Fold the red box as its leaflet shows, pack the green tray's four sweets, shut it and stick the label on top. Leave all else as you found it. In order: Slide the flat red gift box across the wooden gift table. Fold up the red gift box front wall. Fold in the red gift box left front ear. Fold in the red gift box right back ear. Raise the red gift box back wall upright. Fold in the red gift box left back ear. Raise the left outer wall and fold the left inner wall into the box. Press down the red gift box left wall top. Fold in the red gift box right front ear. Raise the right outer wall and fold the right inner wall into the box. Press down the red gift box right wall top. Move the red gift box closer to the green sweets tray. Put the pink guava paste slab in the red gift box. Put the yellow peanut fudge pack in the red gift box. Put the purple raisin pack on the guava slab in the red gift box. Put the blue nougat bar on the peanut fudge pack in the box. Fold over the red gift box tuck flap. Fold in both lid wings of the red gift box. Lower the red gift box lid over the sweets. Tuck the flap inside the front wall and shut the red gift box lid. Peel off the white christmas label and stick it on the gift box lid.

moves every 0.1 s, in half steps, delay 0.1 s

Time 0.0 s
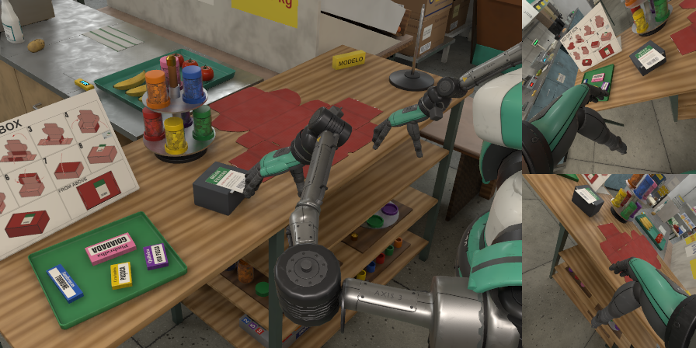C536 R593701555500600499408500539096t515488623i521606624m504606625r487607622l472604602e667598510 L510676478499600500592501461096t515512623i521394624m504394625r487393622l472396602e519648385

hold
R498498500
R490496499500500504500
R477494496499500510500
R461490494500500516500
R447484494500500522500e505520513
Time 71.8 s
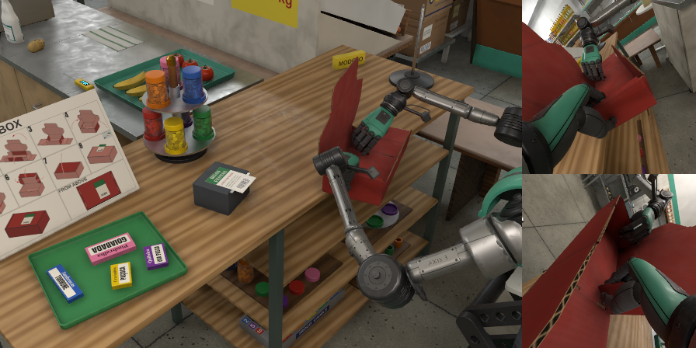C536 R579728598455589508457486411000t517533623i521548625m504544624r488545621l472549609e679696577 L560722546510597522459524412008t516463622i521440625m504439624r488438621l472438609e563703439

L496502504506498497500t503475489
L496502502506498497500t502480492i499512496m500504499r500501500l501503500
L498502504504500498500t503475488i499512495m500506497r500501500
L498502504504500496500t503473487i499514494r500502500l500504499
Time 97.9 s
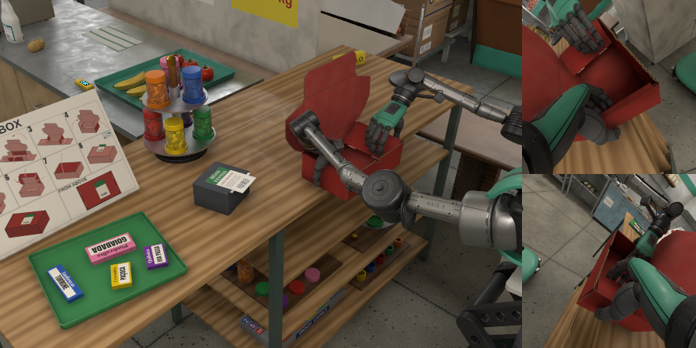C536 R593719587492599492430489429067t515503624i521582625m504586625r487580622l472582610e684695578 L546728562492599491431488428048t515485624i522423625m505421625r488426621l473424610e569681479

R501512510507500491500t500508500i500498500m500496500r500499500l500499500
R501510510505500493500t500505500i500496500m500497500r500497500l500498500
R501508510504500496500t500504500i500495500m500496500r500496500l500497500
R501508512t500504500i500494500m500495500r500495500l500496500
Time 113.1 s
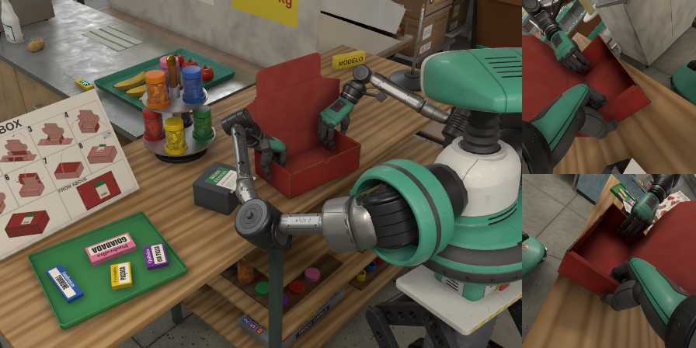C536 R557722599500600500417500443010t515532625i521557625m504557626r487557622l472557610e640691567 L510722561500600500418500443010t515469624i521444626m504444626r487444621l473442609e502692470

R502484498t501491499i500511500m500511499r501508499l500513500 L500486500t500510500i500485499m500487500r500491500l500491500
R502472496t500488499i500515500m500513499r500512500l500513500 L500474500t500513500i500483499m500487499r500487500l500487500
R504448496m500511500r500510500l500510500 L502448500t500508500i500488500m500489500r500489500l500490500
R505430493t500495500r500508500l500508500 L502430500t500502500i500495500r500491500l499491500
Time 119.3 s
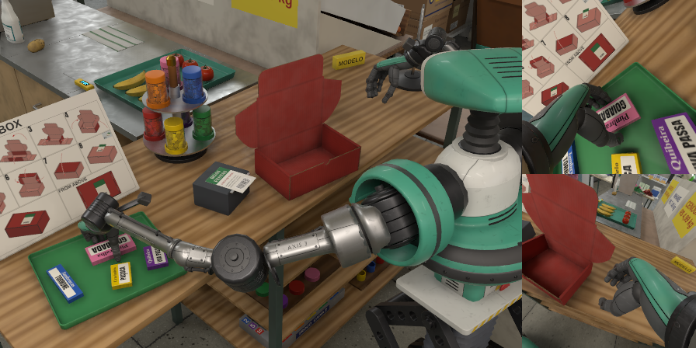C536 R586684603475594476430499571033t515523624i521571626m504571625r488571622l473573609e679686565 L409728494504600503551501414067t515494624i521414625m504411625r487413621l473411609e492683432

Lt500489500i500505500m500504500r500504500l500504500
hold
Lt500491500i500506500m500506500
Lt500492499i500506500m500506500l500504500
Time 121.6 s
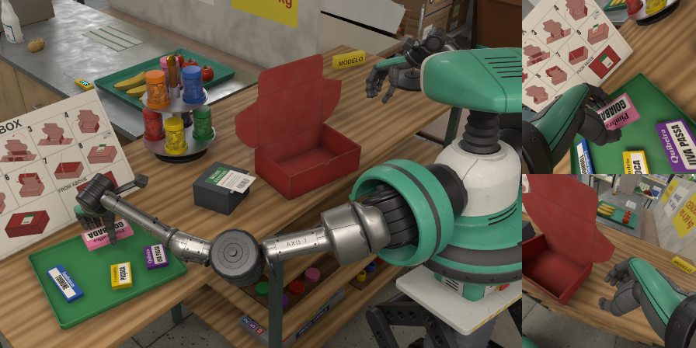C536 R586684603475594476430500571033t515523624i521571626m504571625r488571622l473573609e679686565 L409716493505600503551500414054t515488624i521418625m504418625r487418621l473422609e490679431

L519494512500506500500t500496500
L534490520500510500500t500494500i499503500e502498482
L549488529500514500500t500493500e500498478
L565486539500520498500e504502479
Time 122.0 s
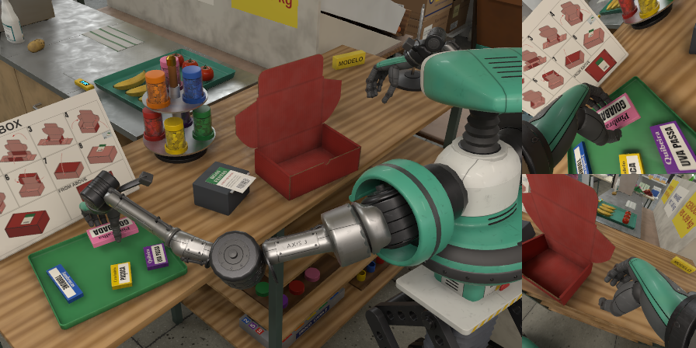C536 R586684603475594476430500571033t515523624i521571626m504571625r488571622l473573609e679686565 L413715496505600503548500412054t515488624i521418625m504418625r487418621l473422609e491680429

L576484548500524498500t500494500
R500498500 L584482555500526500500t500495499i500504500
L591482557500528500500
L593480559500528498500
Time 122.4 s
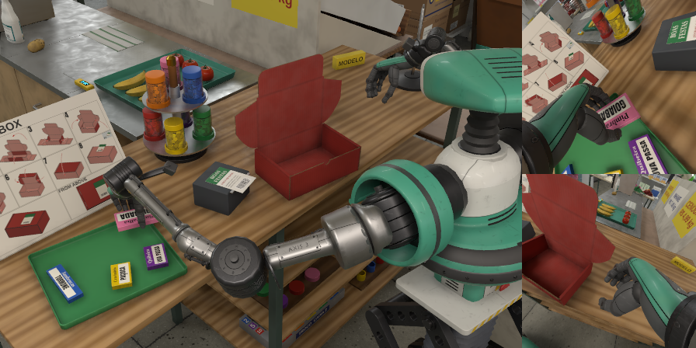C536 R586684603475594476430499571033t515523624i521571626m504571625r488571622l473573609e679686565 L429712506505600501532500405054t516487625i521418625m504418625r487418621l473422609e492680426

L593482559500528498500t500496500i500503500
L593482559500528500500
L593484559502528500500i500502500
L593484559502528498500
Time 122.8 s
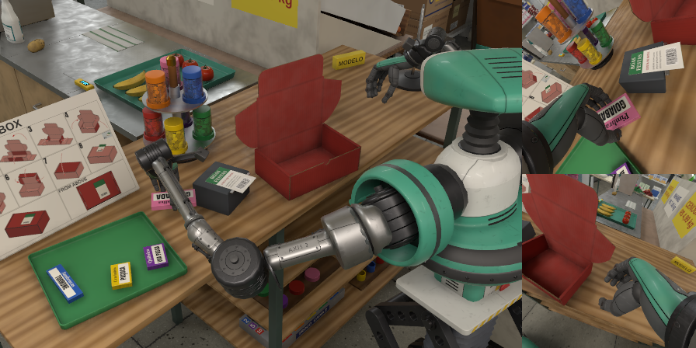C536 R586684603475594476430499571033t515523624i521571626m504571625r488571622l473573609e679686565 L449708519505600500512499401054t515488624i521418626m504418625r487418621l473422609e492682428

L593484561500528498500t500495500i500503500
L593484559500530498500t500494500e500508542
L593486559500530500500
L593488559500528500500
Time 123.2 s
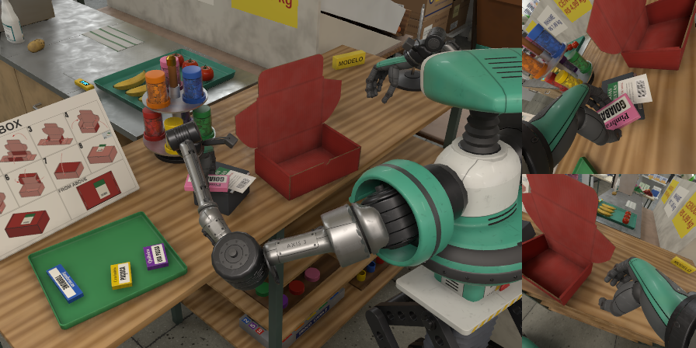C536 R586684603476594476430500571033t515523624i521571626m504571625r488571622l473573609e679686565 L469705532505600499490499401054t515488625i521418626m504418625r487418621l473422609e492685436

L593490559500528498500
L593490559502528498500
L593492561502528500500
L593496561500528500500
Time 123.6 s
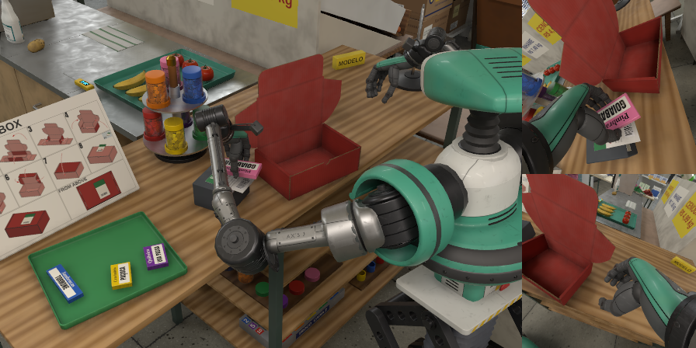C536 R586684603476594476430500571033t515523624i521571626m504571625r488571622l473573609e679686565 L489703545505600498469499405054t515487625i521418626m504418625r487418621l473422609e493687449

L593498559500528500500
L593500559502528500500
L595500558502528500500
L594500556500526498500
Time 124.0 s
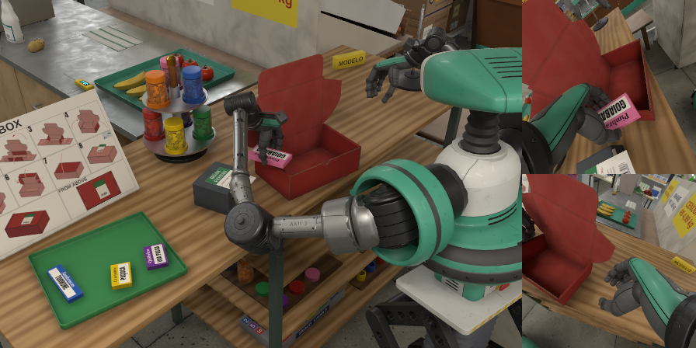C536 R586684603476594476430500571033t515523624i521571626m504571625r488571622l473573609e679686565 L510703558504600497449499414054t516487625i521418626m504418625r487418621l473422609e498689464

L593500557500526500500e533488569
L589502557502526500500
L584504553502526500500
L573512546502526500500
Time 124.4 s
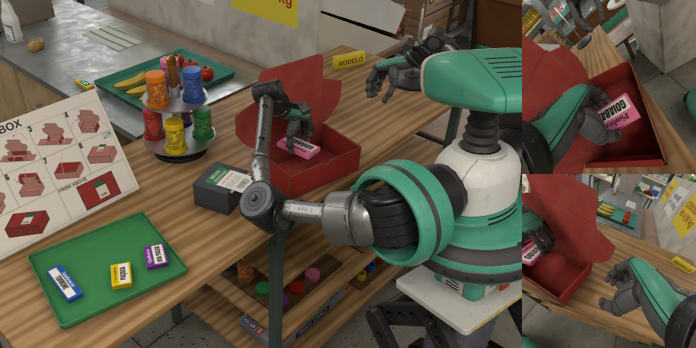C536 R586684603476594476430500571033t515523624i521571626m504571625r488571622l473573609e679686565 L530704571504600495433499426054t516487625i521418626m504418625r487418621l473422609e505687480

L559522540502522500500
L541552528502516500500
L528580517500512500500
L513586509
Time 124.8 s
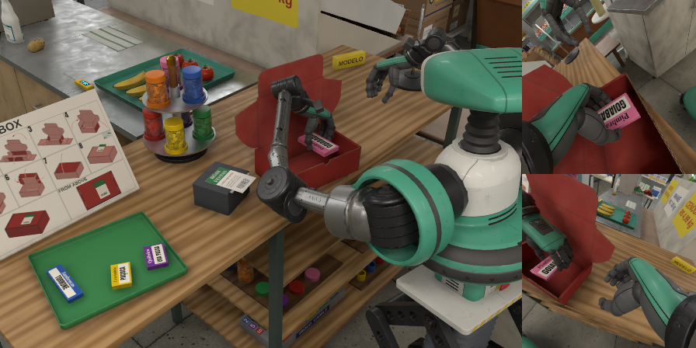C536 R586684603475594476430499571033t515523624i521571626m504571625r488571622l473573609e679686565 L543710580503600495421499438054t516487625i521418626m504418625r487418621l473422609e515686490

L504576502
L500554498
L500532498502500500500
L500514500t499495499
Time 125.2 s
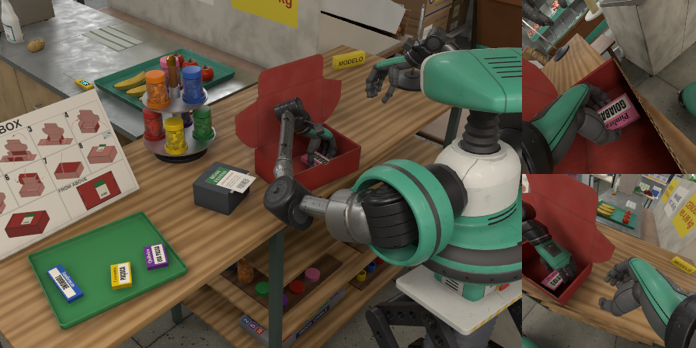C536 R586684603475594476430500571033t515523624i521571626m504571625r488571622l473573609e679686565 L545727581503600495420499440054t516487625i521418626m504418625r487418621l473422609e518693490

L500506500t499496500i500502500
Lt500499500i500501500m500501500
Lt501500500i500499500m500499500r500499500l500499500
Lt500501500i500498500m500498500r500498500l500498500
Lt500502500i500498500m500497500r500497500l500497500
Lt500502500i500497500m500496500r500497500l500497500
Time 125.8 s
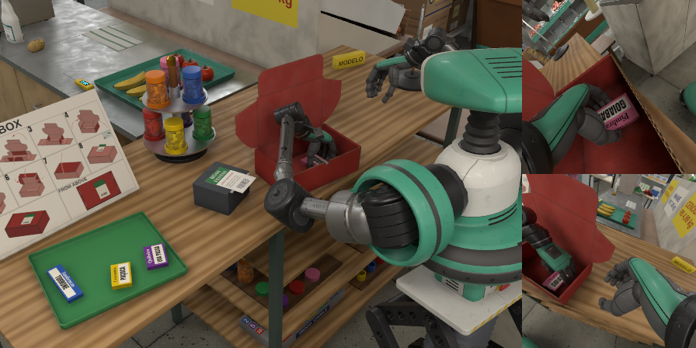C536 R586684603475594476430499571033t515523624i521571626m504571625r488571622l473573609e679686565 L545728581503600495420500440057t516489625i521416626m504417625r487416621l473420609e518694489

Lt500506500i500494500m500493501r500494500l500493500
Lt500508500i500494500m500490501r500493500l500491499
Lt500506500m500489501
Lm500490501
Lm501493500
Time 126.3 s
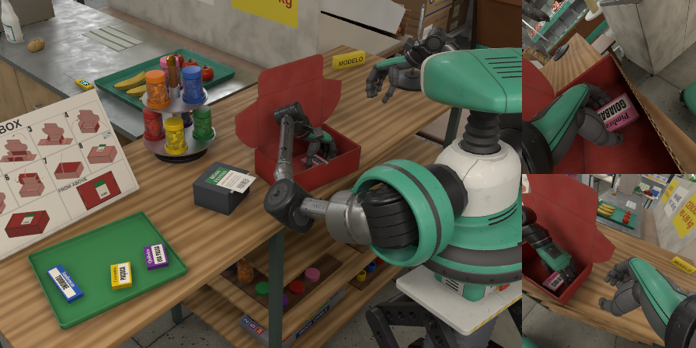C536 R586684603475594476430499571033t515523624i521571626m504571625r488571622l473573609e679686565 L544728581503600496420500440071t515496625i521410626m504410625r487409621l473411609e518694489

Ll500499500
hold
Lm500499500
Ll500498500
Lm500500501
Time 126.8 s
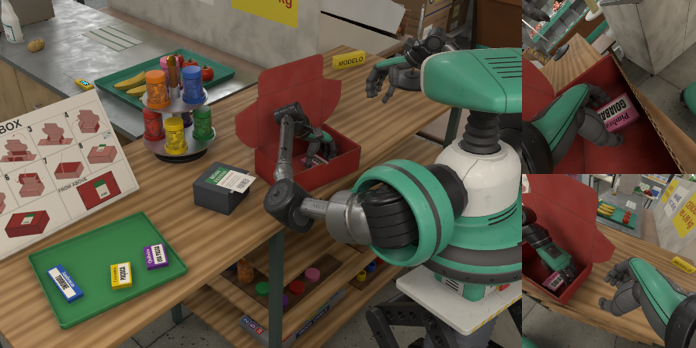C536 R586684603475594476430499571033t515523624i521571626m504571625r488571622l473573609e679686565 L544728581503600496420500440075t515497625i521410626m504405625r487409621l473409608e518694489

Lm500501501
L500498500l499499500
L500492500m500502500
L500478500
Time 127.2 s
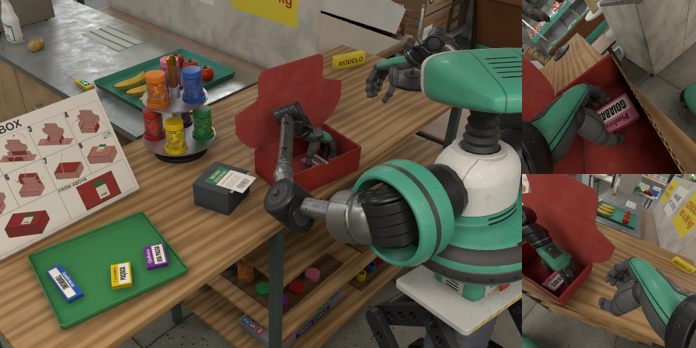C536 R586684603475594476430499571033t515523624i521571626m504571625r488571622l473573609e679686565 L544728581503600496420500440075t515497625i521410626m504405626r487409621l473408608e518694489

L500444500m500503500
L498412496e485462510
L487400489500494500500e478458500
L474410481500488500500t500498500i500501500m500502500r501503500l500502501e473468489
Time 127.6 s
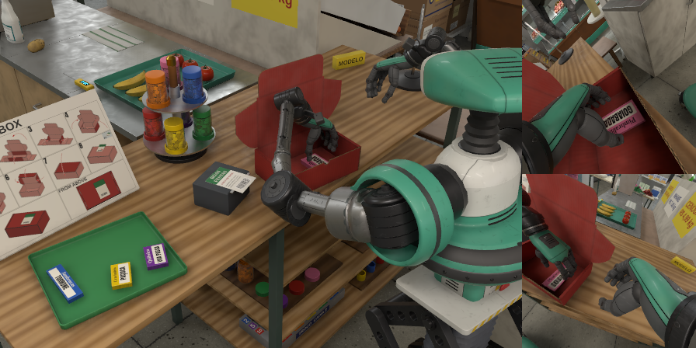C536 R586684603475594476430499571033t515523624i521571626m504571625r488571622l473573609e679686565 L544714581503600496420500440073t515497625i521410626m504408626r487409621l472407608e516689490

L461442472500482500500t500496500i500503500m500505500r501505500l500504501
L454476465498476500500r500504500
L447492459498472498500t500499500i500499500m500500499
L445496456500468498500t500494500i500502500m500501500
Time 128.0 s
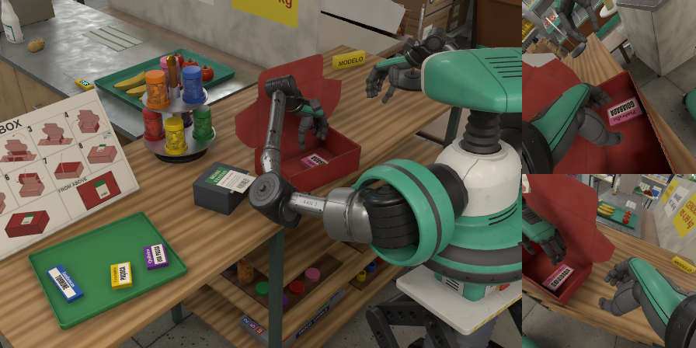C536 R586684603475594476430500571033t515523624i521571626m504571625r488571622l473573609e679686565 L535704574503600496430500428066t516494625i521412626m504413626r488413621l472411609e509686485

L442496450500464500500t499500500i500499500
L442496448498464500500t500496500i500502500m500502500
L442498446498464500500t500501500
L444498448500462500500t500498500i500501500
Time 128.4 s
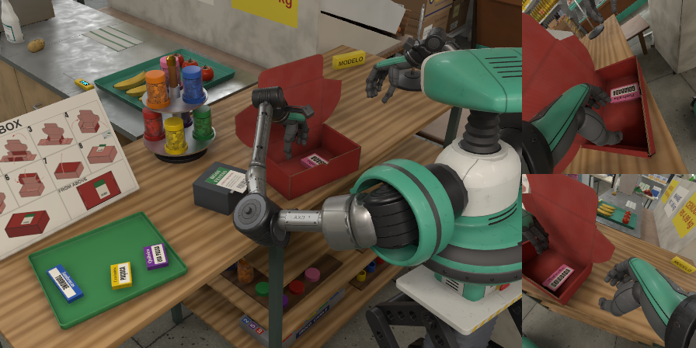C536 R586684603475594476430499571033t515523624i521571626m504571625r488571622l473573609e679686565 L523703563505600497452500412063t515491625i521413626m504414625r487413621l472411609e501689471

L444500448500462500500t500501500i500501500
L444498448498462500500
L442498448498462500500
L442500448500462500500
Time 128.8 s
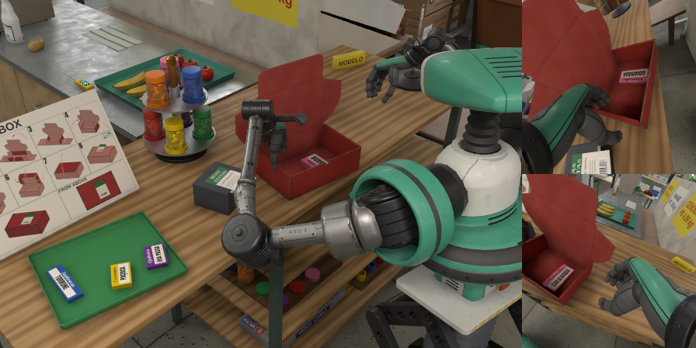C536 R586684603475594476430499571033t515523624i521571626m504571625r488571622l473573609e679686565 L510703552506600499479500402063t515492625i521414626m504414625r487413621l472411609e496690455

L442500448500464500500e484484429
L442500446498464500500
L440502446498462500500
L440502448498462500500
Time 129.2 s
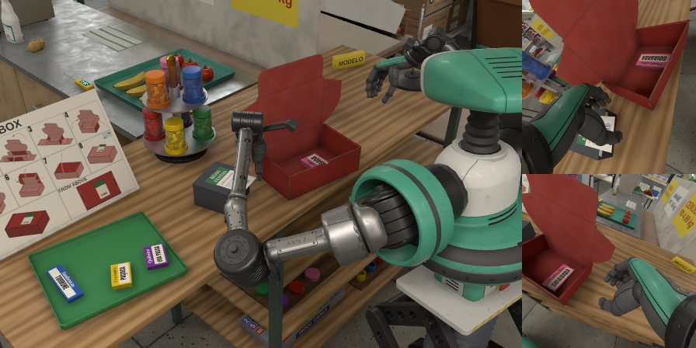C536 R586684603475594476430499571033t515523624i521571626m504571625r488571622l473573609e679686565 L498703540506600500508500400063t515492625i521414626m504414625r487413621l472411609e493688440

L442502448498462500500
L440502448500462500500
L440502446500462500500
L442504446498462500500
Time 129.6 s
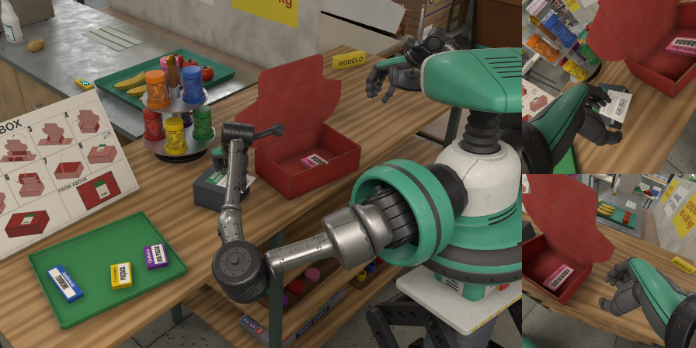C536 R586684603475594476430499571033t515523624i521571626m504571625r488571622l473573609e679686565 L484704529506600502536500407063t515492625i521414626m504414625r487413621l472411609e492683426

L440504448498462500500
L440504448500462500500
R500500500 L442506446500462500500
L442506446498462502500
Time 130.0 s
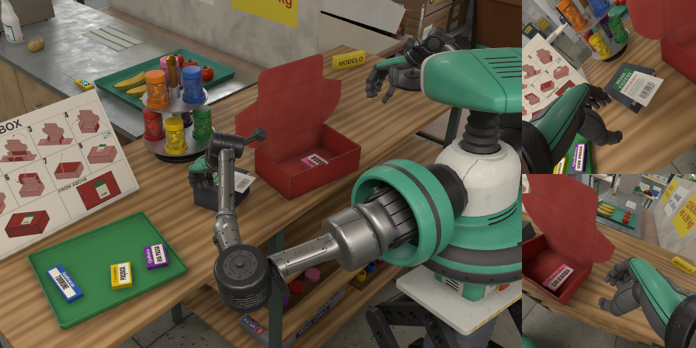C536 R586684603475594476430499571033t515523624i521571626m504571625r488571622l473573609e679686565 L471704517505600504561500421063t515492625i521414626m504414625r487413621l472411609e494675414

L440504448498462502500
L440504448500462500500
L440506446500462500500
L440506446498462500500
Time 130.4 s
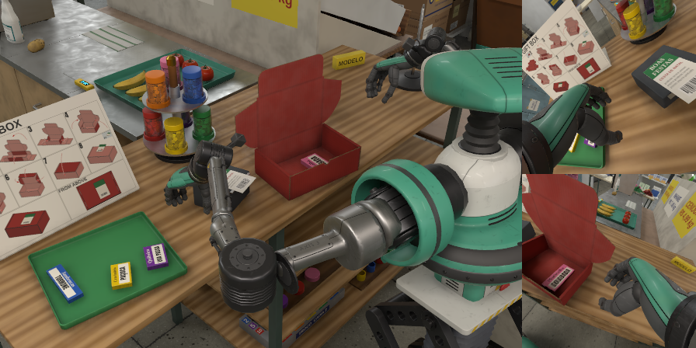C536 R586684603475594476430499571033t515523624i521571626m504571625r488571622l473573609e679686565 L458706505504600505581500442063t515492625i521414626m504414625r487413621l472411609e496665406

L440506448498462500500
L440506448500462500500
L442506446500462500500
L442506446498462500500
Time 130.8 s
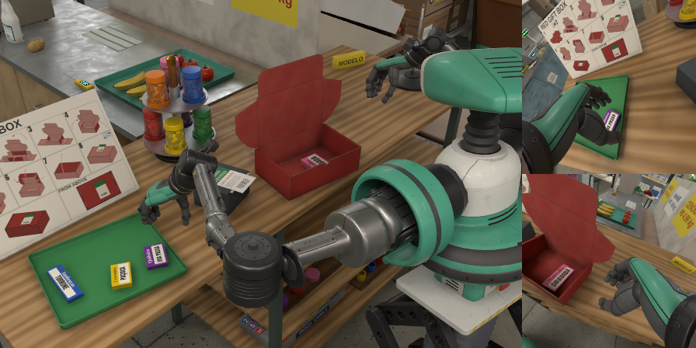C536 R586684603475594476430499571033t515523624i521571626m504571625r488571622l473573609e679686565 L445707494502600506595500467063t515492625i521414626m504414625r487413621l472411609e498658403

L440506448498462502500
L440506448500464502500
L444506450500464500500
L449506453498466500500
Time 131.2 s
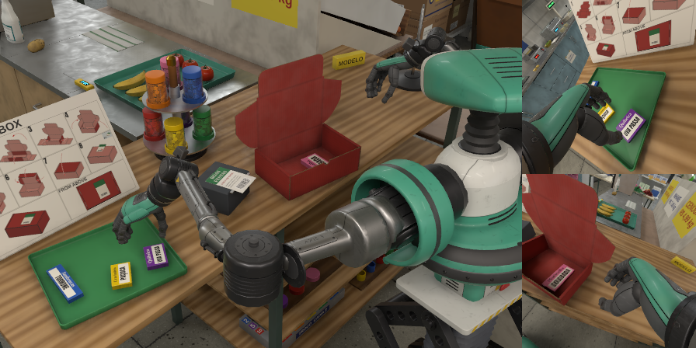C536 R586684603475594476430499571033t515523624i521571626m504571625r488571622l473573609e679686565 L432708482501600506600500495063t515492625i521414626m504414625r487413621l472411609e498657402

L454506461498470500500
L460504466500474500500
L467502471500480502500
L473502475498484502500
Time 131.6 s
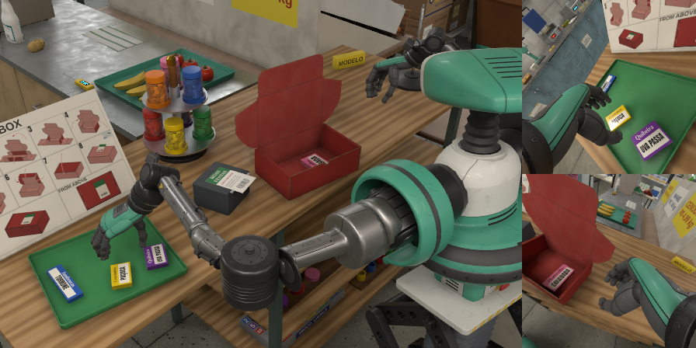C536 R586684603475594476430499571033t515523624i521571626m504571625r488571622l473573609e679686565 L423710474500600506599499517063t515492625i521414626m504414625r487413621l472411609e497661404

L482502484498488500500
L489500491500492500500
L496500496
hold
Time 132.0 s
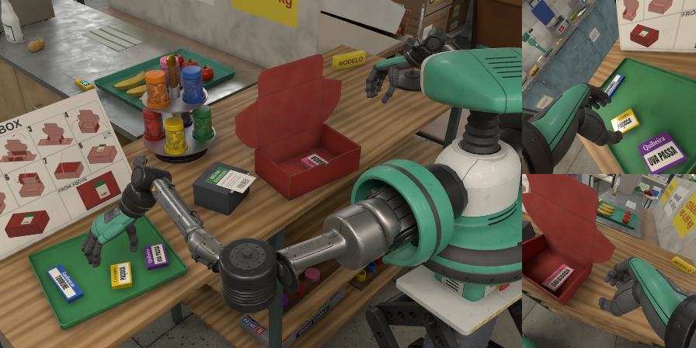C536 R586684603475594476430499571033t515523624i521571626m504571625r488571622l473573609e679686565 L419710471499600506597499525063t515492625i521414626m504414625r487413621l472411609e496664406

hold
hold
L500534502500498500500
L502568502
L502576502
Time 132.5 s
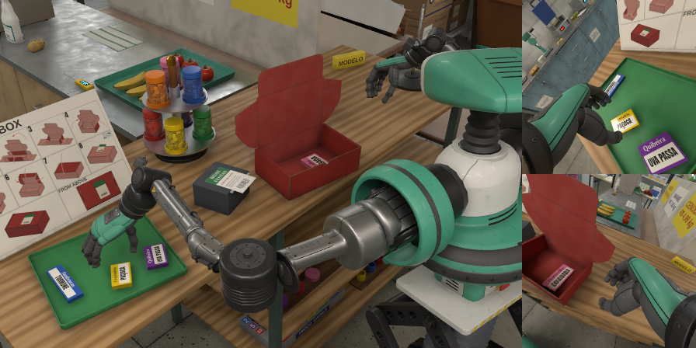C536 R586684603475594476430499571033t515523624i521571626m504571625r488571622l473573609e679686565 L419713471499600506597500525063t515492625i521414626m504414625r487413621l472411609e496665406

L500562500
L502546500
L502528500
L500512500
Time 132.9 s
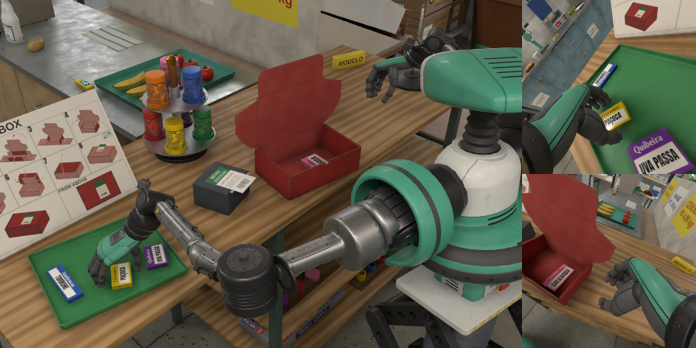C536 R586684603475594476430500571033t515523624i521571626m504571625r488571622l473573609e679686565 L419727471499600506597499525063t515492625i521414626m504414625r487413621l472411609e496668406

hold
hold
Lt500498500i500501500m500502501r500503500l500504500
Lt500493500i500507500m500508501r500509500l500509500
Lt500489500i500511500m500511501r500512500l500511500
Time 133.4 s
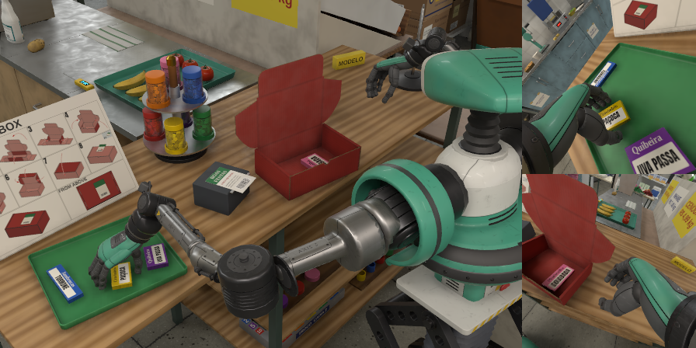C536 R586684603475594476430499571033t515523624i521571626m504571625r488571622l473573609e679686565 L419728471498600506597500525062t515492625i521414626m504415625r487414621l472413609e496669407

L502506500t499500500i500502500m500503500r500504500l500502500
Lt500495499i500501499m500502499r500504500l500503500
Lt500490498i500504499m500503499
Lm500504500
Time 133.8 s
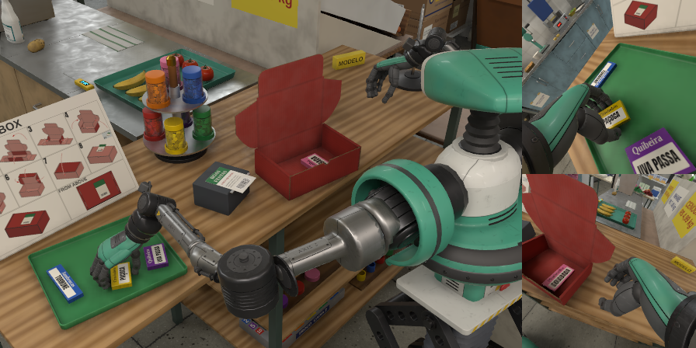C536 R586684603475594476430499571033t515523624i521571626m504571625r488571622l473573609e679686565 L419728471498600506597500525050t515485625i521420626m504421625r487423621l472421609e496669407

Lt500492499i500505500l500503500
Li500505500m500503501l500503500
Lt500493499m500503500l500503500
Lt500492499i500505499m500504500r500502500l500502500
hold
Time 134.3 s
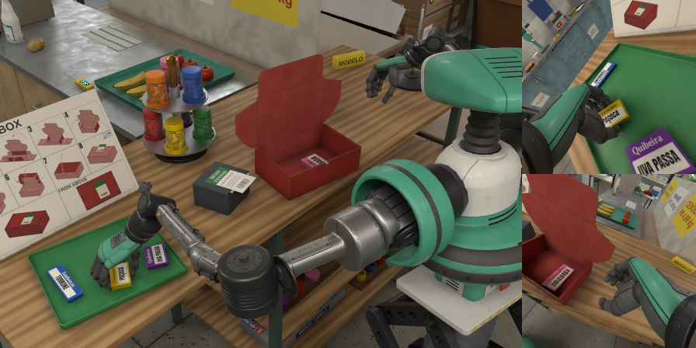C536 R586684603475594476430499571033t515523624i521571626m504571625r488571622l473573609e679686565 L419728471498600506597500525041t515480624i521424625m504423625r487424622l473426609e496669407

Li500505499l500501500
hold
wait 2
L502502500
L502492500
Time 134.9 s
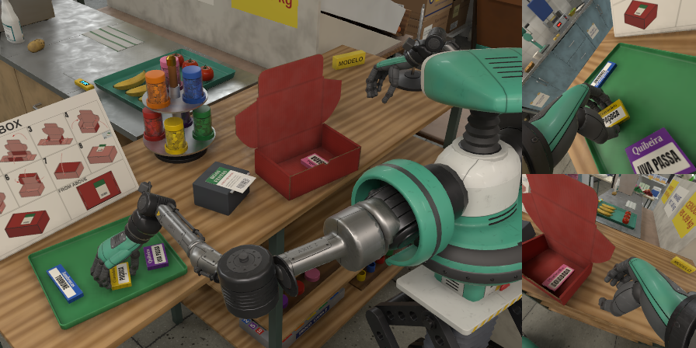C536 R586684603475594476430499571033t515523624i521571626m504571625r488571622l473573609e679686565 L419728471498600506597500525041t515480624i521424625m504424624r487425622l473427609e496669407

L502474500
L500446500
L500430500
L500450500
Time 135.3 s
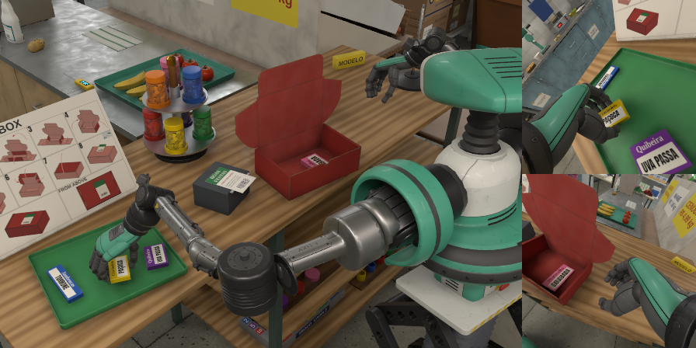C536 R586684603475594476430500571033t515523624i521571626m504571625r488571622l473573609e679686565 L419720471499600506597500525040t515480624i521424625m504424625r487425622l473427609e496667406

L500480500
L500498500
hold
hold
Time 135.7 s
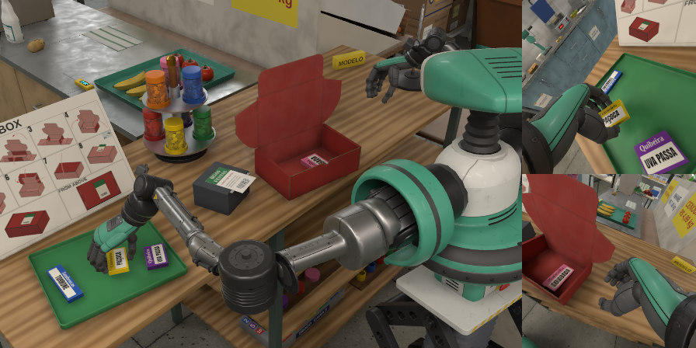C536 R586684603475594476430499571033t515523624i521571626m504571625r488571622l473573609e679686565 L419716471499600506597499525040t515480624i521424625m504424625r487425622l473427609e496665406

L504498502
L507498505500504500500
L511496511500510500500
L518494516500514500500
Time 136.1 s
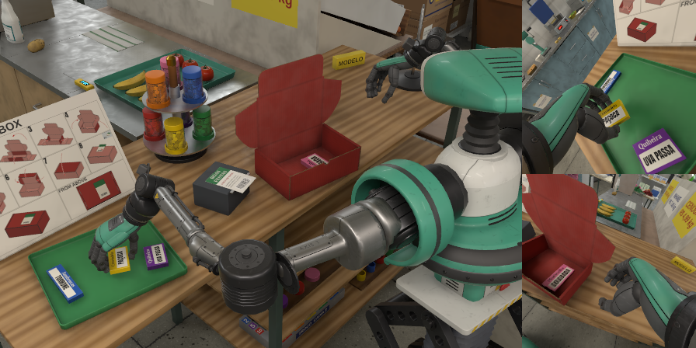C536 R586684603475594476430499571033t515523624i521571626m504571625r488571622l473573609e679686565 L420716472499600506597499523040t515480624i521424625m504424625r487425622l473427609e496665406

L524494522500516500500
L529494525500520500500
L535492530500526500500
L540490534500530500500
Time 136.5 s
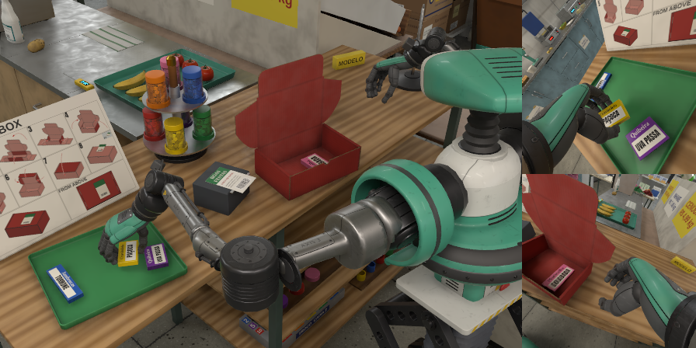C536 R586684603475594476430499571033t515523624i521571626m504571625r488571622l473573609e679686565 L426715477500600506600500510040t515480624i521424625m504424625r487425622l473427609e497661404

L542488538500532500500
L547488541500534498500
L549488545502536498500
L551488547502538500500
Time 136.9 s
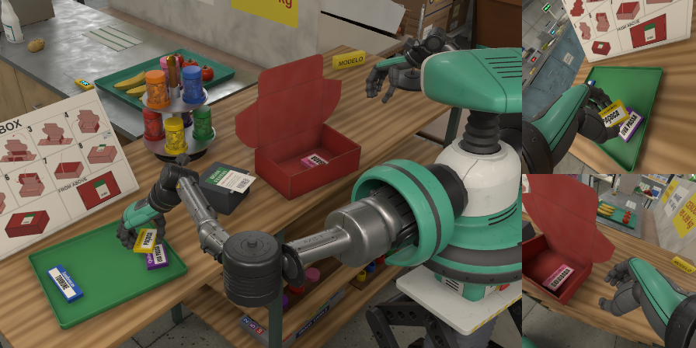C536 R586684603475594476430499571033t515523624i521571626m504571625r488571622l473573609e679686565 L435713486501600505599499485040t515480624i521424625m504424625r487425622l473427609e498657403

L551488547500538500500
L551488547500538500500
L551490545502538500500
L551490545502538500500
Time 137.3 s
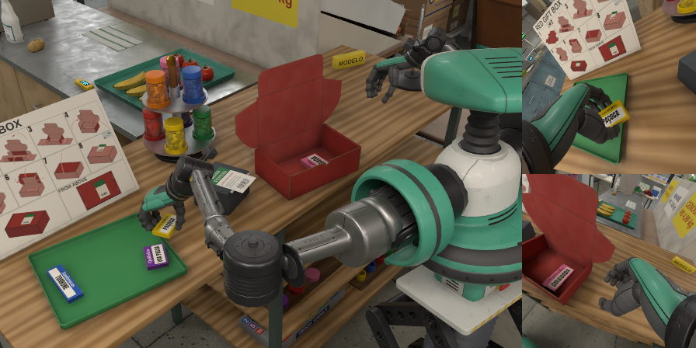C536 R586684603475594476430499571033t515523624i521571626m504571625r488571622l473573609e679686565 L447710496502600504590500457040t515480624i521424625m504424625r487425622l473427609e498657403

L551490547500538498500
L549490547500538498500
L549488547502538500500
L551490547502536500500
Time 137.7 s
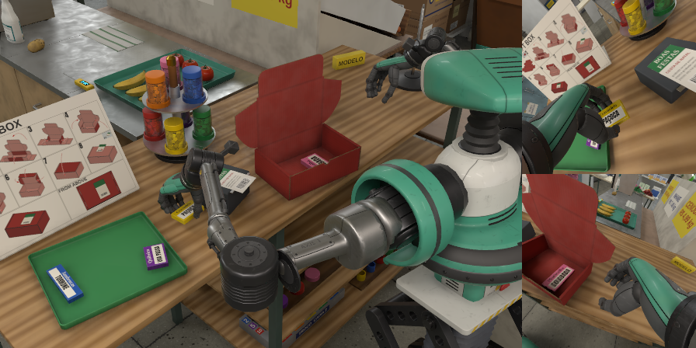C536 R586684603475594476430499571033t515523624i521571626m504571625r488571622l473573609e679686565 L457708506504600504574500433040t515480624i521424625m504424625r487425622l473427609e497662405

L553490547500536500500e491544525
L551490547500538500500e489540533
L549490547502538500500e490540539
L551492547502538498500
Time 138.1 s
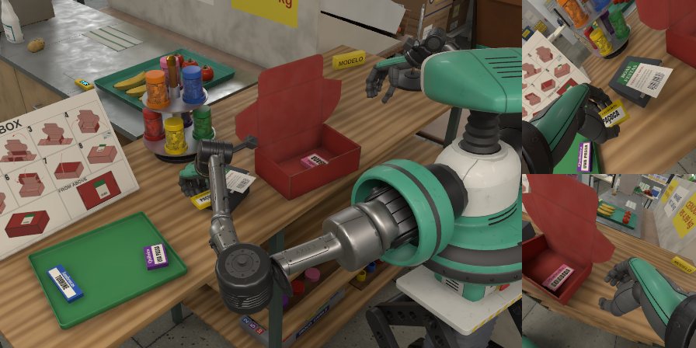C536 R586684603475594476430499571033t515523624i521571626m504571625r488571622l473573609e679686565 L469706516504600503553500415040t515480624i521424625m504424625r487425622l473427609e494671411

L551492545500538498500
L551492545500538500500
L551492547502538500500
L551492547502538500500
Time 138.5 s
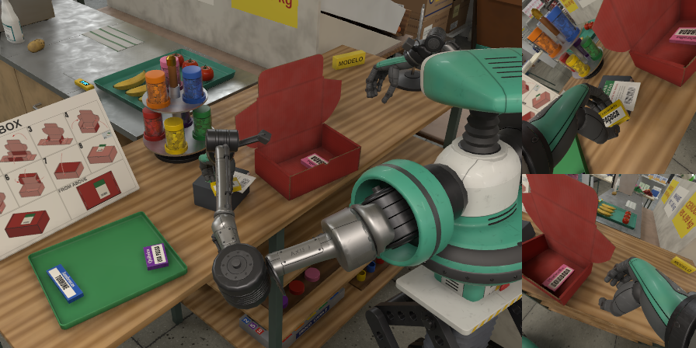C536 R586684603475594476430499571033t515523624i521571626m504571625r488571622l473573609e679686565 L480705526505600501526500403040t515480624i521424625m504424625r487425622l473427609e493680421

L551494545500538500500
L551494545500536500500
L551494547500536500500
L551496547500538500500
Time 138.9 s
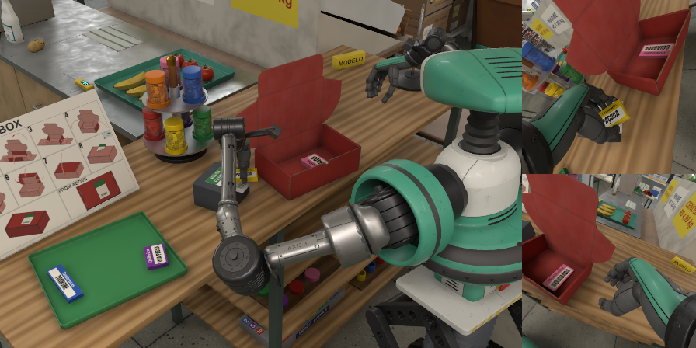C536 R586684603476594476430499571033t515523624i521571626m504571625r488571622l473573609e679686565 L491703536506600499498500400040t515480624i521424625m504424625r487425622l473427609e492686433

L551496547502538500500
L551498547502538500500
L549498545500536500500
L549500545500536500500
